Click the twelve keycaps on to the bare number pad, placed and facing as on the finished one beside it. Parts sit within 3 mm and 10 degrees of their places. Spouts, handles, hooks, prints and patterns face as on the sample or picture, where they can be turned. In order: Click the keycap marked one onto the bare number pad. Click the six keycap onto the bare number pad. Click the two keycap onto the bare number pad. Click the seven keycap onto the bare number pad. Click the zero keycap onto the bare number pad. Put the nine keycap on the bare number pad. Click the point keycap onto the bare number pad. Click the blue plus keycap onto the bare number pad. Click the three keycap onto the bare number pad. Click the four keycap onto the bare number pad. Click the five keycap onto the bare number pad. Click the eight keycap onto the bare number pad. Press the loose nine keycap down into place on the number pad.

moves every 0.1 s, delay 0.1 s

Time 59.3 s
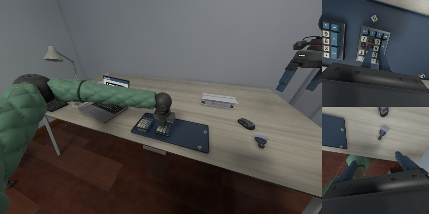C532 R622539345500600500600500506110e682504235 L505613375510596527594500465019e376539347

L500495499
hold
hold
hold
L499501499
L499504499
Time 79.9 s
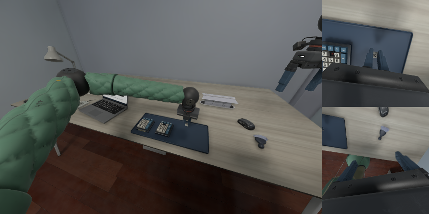C532 R622540344500600500600500506110e682505235 L536608379515596525587500451013e403536357

L468499504500543500500e460518489
L467499503500543500500e464519489
L467499503500543500500e467520489
L467499503500543500500e473519490
L467501502500543500500
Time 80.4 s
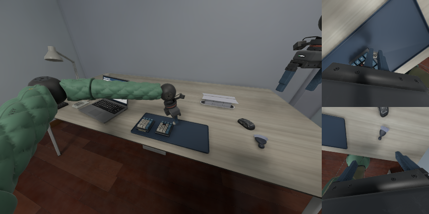C532 R622539344500600500600500506110e682505235 L519607381528596507526499403013e381543350

L469502502500539500500
L476503502500530500500
L485502501501519500500
L493501499501509500500
hold
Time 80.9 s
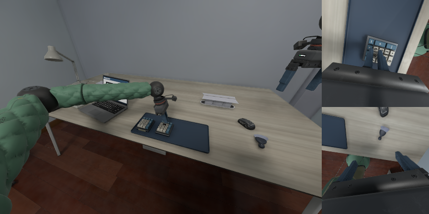C532 R623539344500600500600500506110e682505234 L506609383528595489466499406013e372551346

hold
hold
L499503499
L499507499e503503502
L499507499500499500500
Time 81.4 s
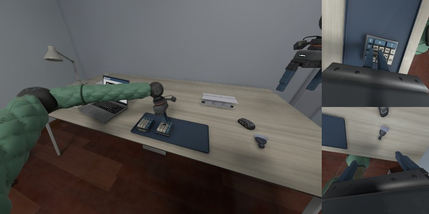C532 R622539344500600500600500506110e682505235 L505610383527596489464500407013e371552346

L499505499
L499504499
L499501499500500500510
L499499499500500500506
hold
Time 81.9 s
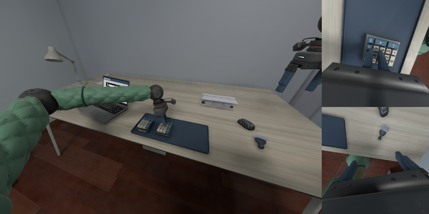C532 R622540344500600500600500506110e682505235 L505613383527596489465500406023e371553346

hold
L500499499
hold
hold
L499496499
L499494499500500500481
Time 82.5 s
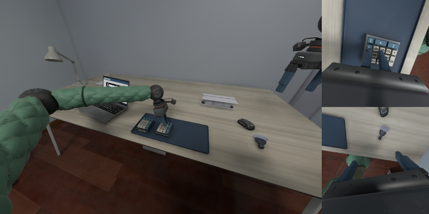C532 R622540344500600500600500506110e682505235 L505613383527596489465500406019e372553346

hold
hold
hold
hold
L499501499
L499504499
